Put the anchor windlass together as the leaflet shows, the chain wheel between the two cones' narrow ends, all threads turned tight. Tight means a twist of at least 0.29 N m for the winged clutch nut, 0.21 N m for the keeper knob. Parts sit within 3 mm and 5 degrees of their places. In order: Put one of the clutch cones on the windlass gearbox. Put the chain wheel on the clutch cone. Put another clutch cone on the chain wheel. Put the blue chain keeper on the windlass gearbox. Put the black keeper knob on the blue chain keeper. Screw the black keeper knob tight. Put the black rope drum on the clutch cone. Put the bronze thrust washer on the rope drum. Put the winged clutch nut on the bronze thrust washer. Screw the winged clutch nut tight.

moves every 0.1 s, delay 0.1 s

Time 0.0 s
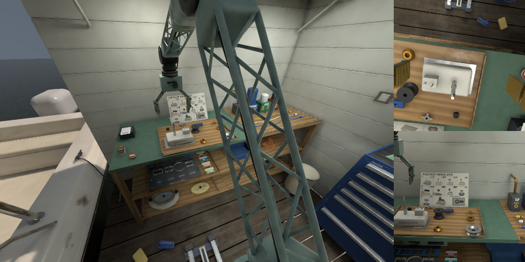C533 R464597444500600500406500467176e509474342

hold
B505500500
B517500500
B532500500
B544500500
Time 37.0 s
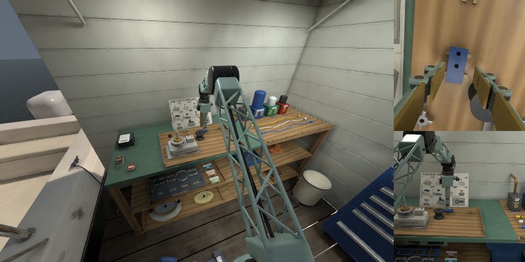C533 R516660509500600499536500407058e529534400

hold
R501510504500502500500
R501519506500503500500
R501522505500502500500
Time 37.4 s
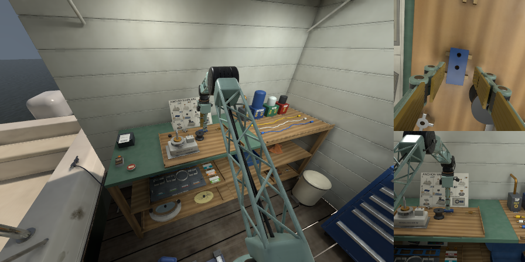C533 R516662510500600500534500406058e529535400

R500515502
R500507502
hold
hold
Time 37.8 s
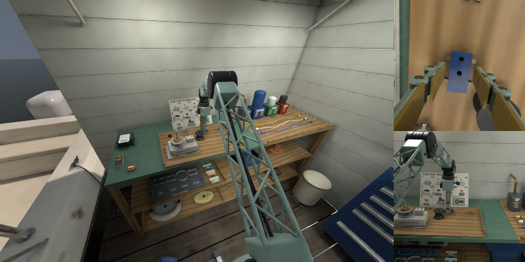C533 R516668511500600500533500406058e529540402

R500500499500500500468
hold
R500500500
hold
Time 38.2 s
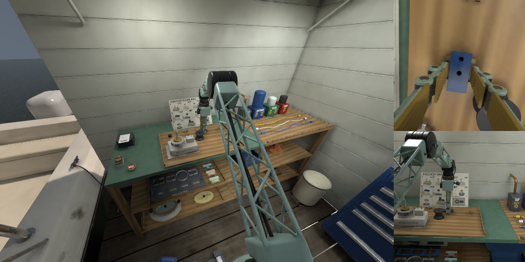C533 R516668511500600500533500406040e529540402

hold
hold
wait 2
R500490499
R499478498
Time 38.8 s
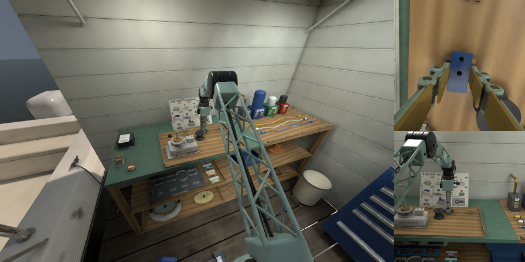C533 R516668511500600500533500406039e529540402

R497464496
R495459492
R491461481
R485467472
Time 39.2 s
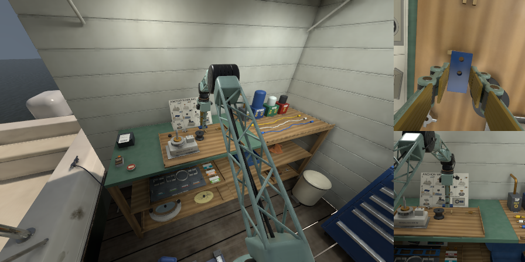C533 R515655509500600501533501406039e529531398

R481474464
R478480461
R477484459
R478484458
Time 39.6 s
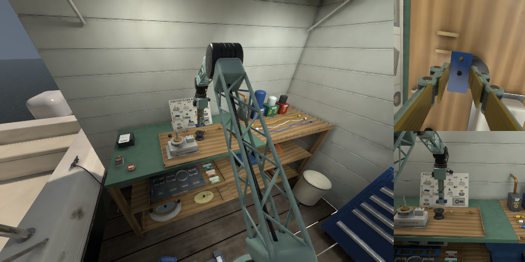C533 R507643495500600502533502406039e525512386

R478484458
R477484459
R477487458
R477489457
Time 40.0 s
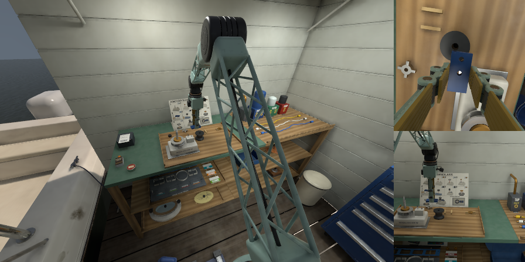C533 R497636476500600502533502406039e520497373

R477493459
R479496462
R483499470
R489500479
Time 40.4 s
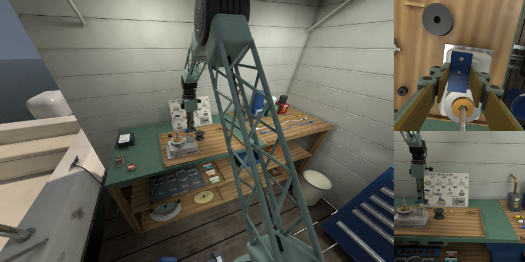C533 R488633458500600502533502406039e516486361

R495501491
hold
hold
hold
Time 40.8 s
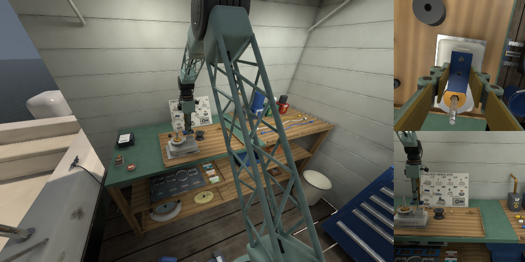C533 R485633452500600500533500406039e514484358

R499506500
R499511500
R499512500
R500509500
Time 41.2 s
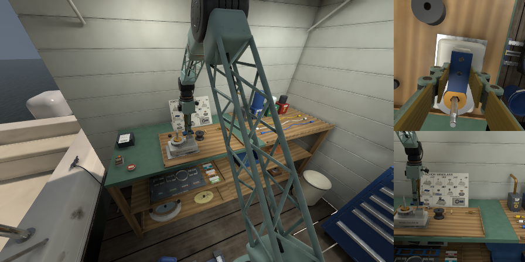C533 R485636453500600500533500406039e514485359

R500509500
R500509500
R500509500
R500509500
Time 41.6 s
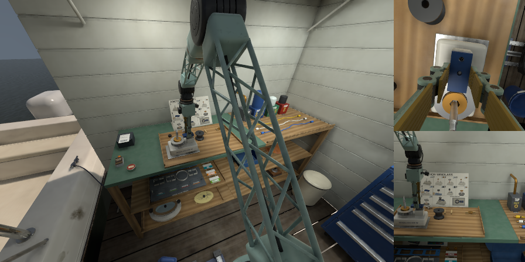C533 R484640453500600500533500406039e514487361

R500508500
R500506500
R500504500
hold
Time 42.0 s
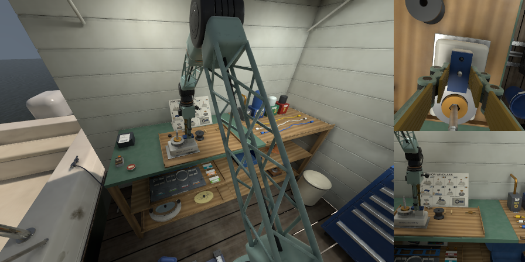C533 R484643453500600500533500406039e513488362

hold
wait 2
R500500500500500500512
hold
hold
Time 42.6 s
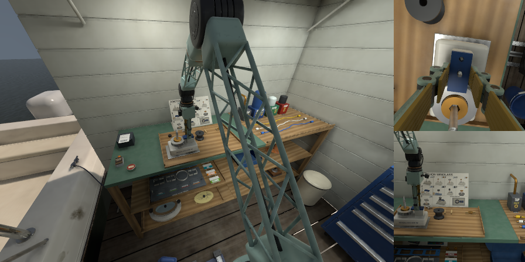C533 R484644453500600500533500406046e513489362

hold
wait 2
R500489500
R499477500
R496465503
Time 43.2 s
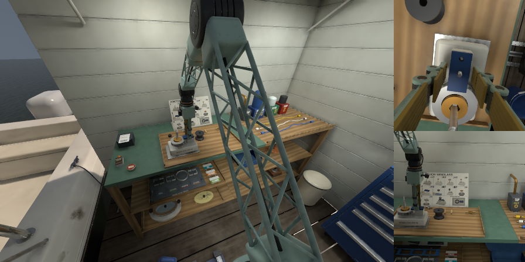C533 R484642453500600500533500406052e513488362

R491463508
R482471515
R474483522
R467501529
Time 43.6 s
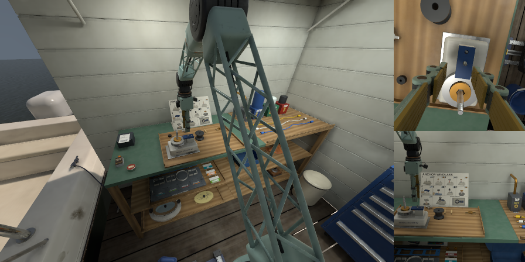C533 R480627456500600500533500406052e513485359

R465514530
R465525530
R467531528
R469535526
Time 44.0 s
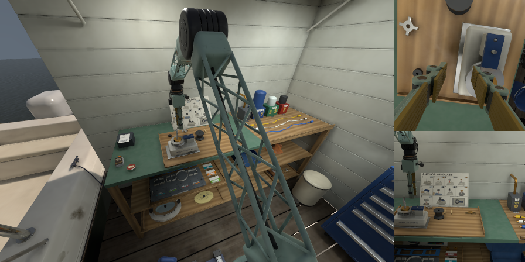C533 R466631468501600499533498406052e504498369

R469537526
R470536526
R469536525
R470535525
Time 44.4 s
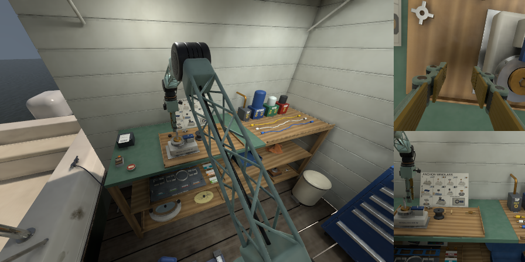C533 R453646479501600498533498406052e494516380

R472533523
R478527519
R485518513
R493509506
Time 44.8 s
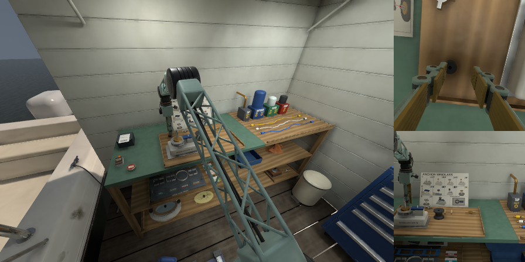C533 R441659489501600498533498406052e487536388

R497503502
hold
hold
R500508503
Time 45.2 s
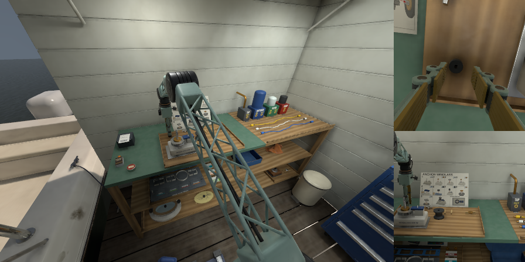C533 R439661490500600499533499406052e485538389

R500515506
R500519506
R500516503
R500513501
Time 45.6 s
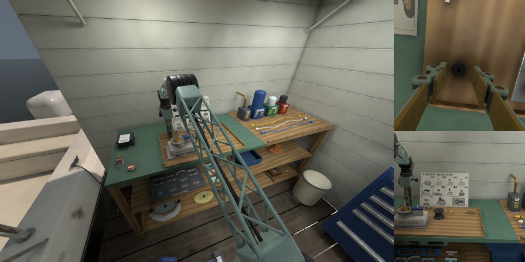C533 R439666492500600499533499406052e485542391

R500511501
R500506500
R500502500
hold
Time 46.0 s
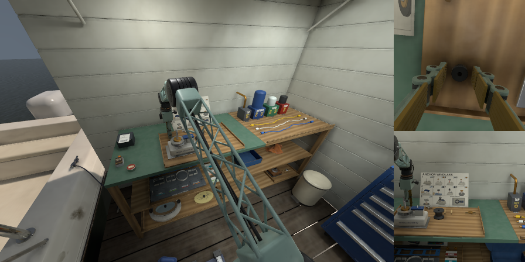C533 R439671492500600500533500406052e485544392

R500500500500500500466
hold
hold
hold
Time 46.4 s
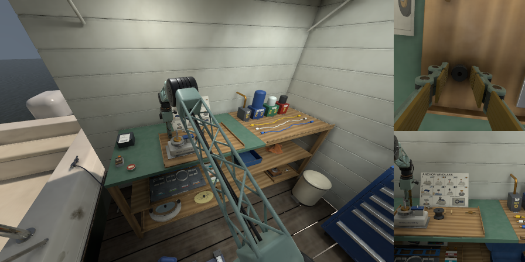C533 R439671492500600500533500406039e485544392

hold
hold
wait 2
R502491498500497500500
R506482495500494500500
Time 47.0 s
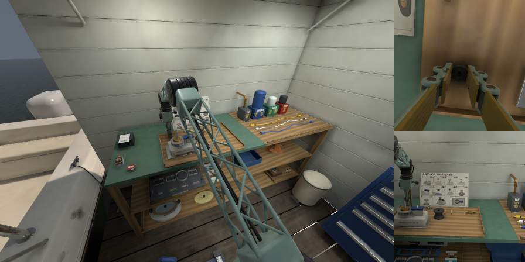C533 R439671492500600500533500406030e485544392

R512474489500489500500
R517474485500484500500
R521475481500482500500
R524475480499482499500
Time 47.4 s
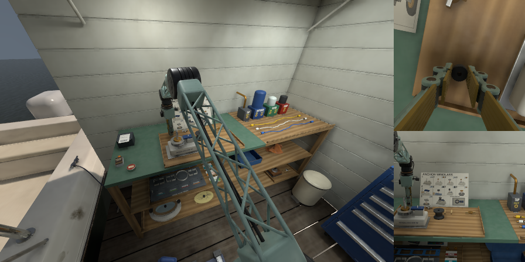C533 R444662488499600501548501412030e488532387

R524475479498482499500
R524476480498482499500
R524477480498483499500
R524477479498483499500
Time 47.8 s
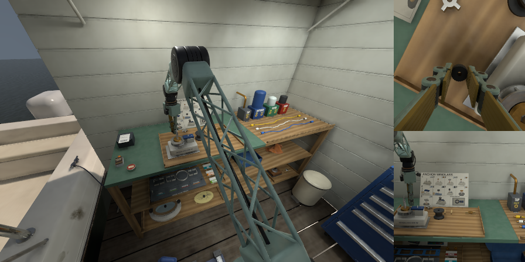C533 R454651479499600502571502429030e496515380

R524477478498482499500
R525478478499482499500
R526480479499482499500
R526481478498482499500
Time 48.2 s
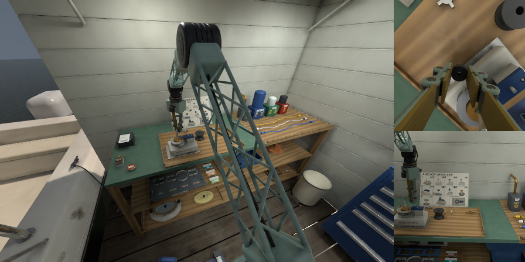C533 R465641470499600502587502451030e503501371

R526483478498482499500
R526486477498482498500
R525491478498482498500
R522495480499482499500
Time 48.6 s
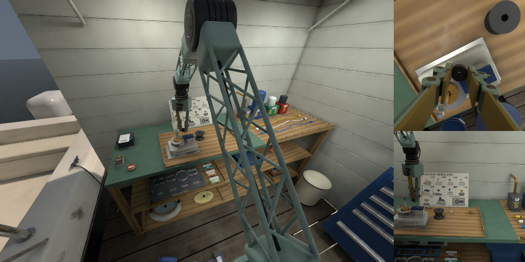C533 R476634460499600501597501477030e510489362

R517498486499482499500
R512499490499484499500
R506500496499490499500
hold
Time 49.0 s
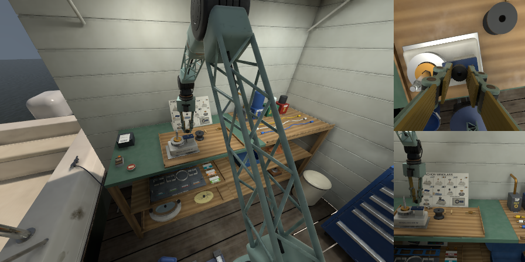C533 R484632453499600501600500504030e514484357

hold
hold
R499505500
R500510499
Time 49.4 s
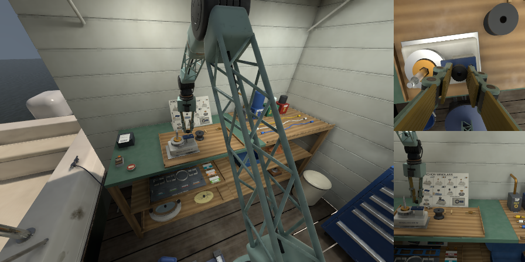C533 R485632453500600500600500507030e514484358

R500512500
R500509500
R500508500
R500508500
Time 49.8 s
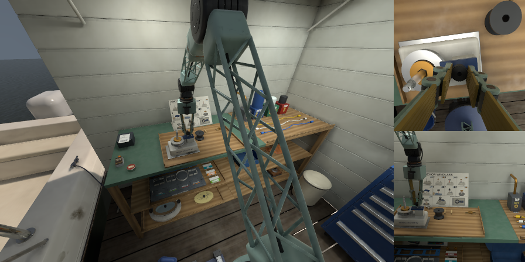C533 R485637453500600500600500507030e514486359

R500505500
hold
hold
R500501500500517500500
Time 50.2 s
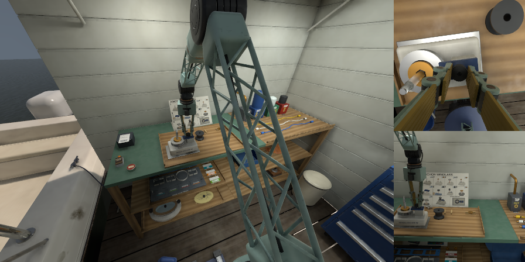C533 R485639453500600500600500507030e514486360

R500501500500534500500
R499501500500539500500
R499501500500539500500
R500501500500540500500
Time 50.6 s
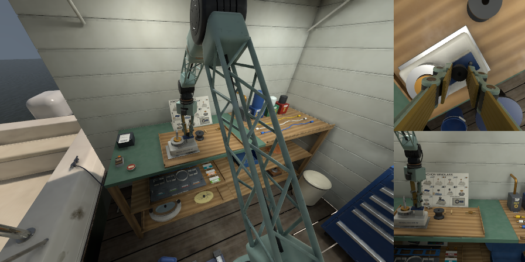C533 R485639452500600500592500460030e513486360

R500501500500540501500
R500501500500539501500
R500501500500539500500
R500501500500540500500
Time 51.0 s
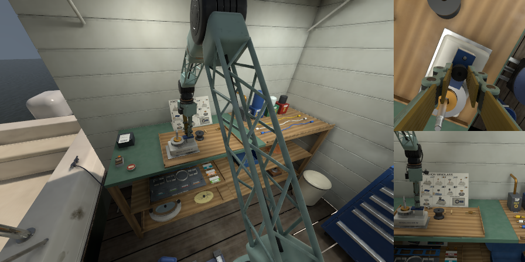C533 R485639453500600500552500415030e514486360

R500501500500540500500
R500501500500540500500
R500501500500539500500
R500501500500539500500
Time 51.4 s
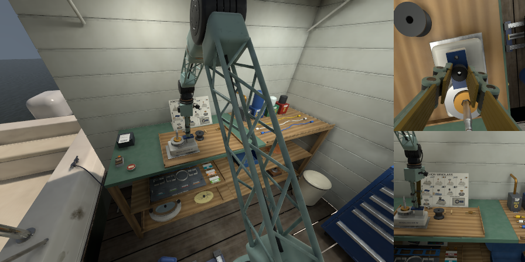C533 R485639453500600500494500400030e514486360

R500501500500540500500
R500501500500539500500
R500501500500539500500
R500501500500540500500
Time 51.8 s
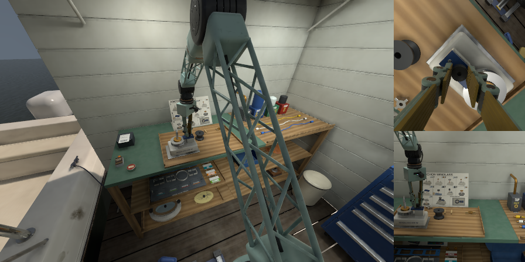C533 R485639453500600500438500421030e514487360

R500501500500540500500
R500501500500539500500
R500501500500539500500
R500501500500539500500
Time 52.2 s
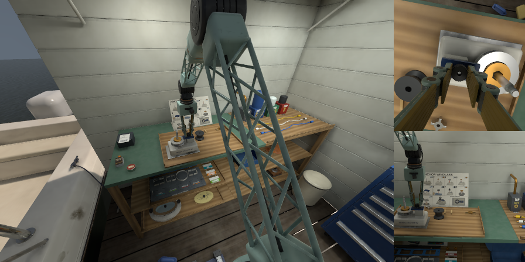C533 R485639453500600500404500471030e514487360

R500501500500540500500
R500501500500540500500
R499501500500539500500
R499501500500539500500
